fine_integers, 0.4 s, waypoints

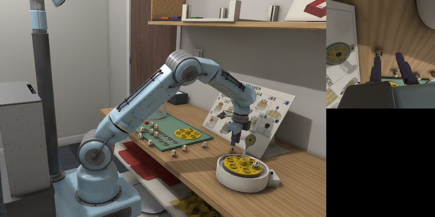R 622 -132 68, -1 0 -100, -95 -30 1, 32. Base. Camera -207 -810 514, 53 80 -30, 84 -54 4
62244,-13216,6845,25334,-18535,-94,3162,0,0,0

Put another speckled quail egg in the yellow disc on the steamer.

63800,-10585,5798,24166,-20128,-81,3162,2,1,0
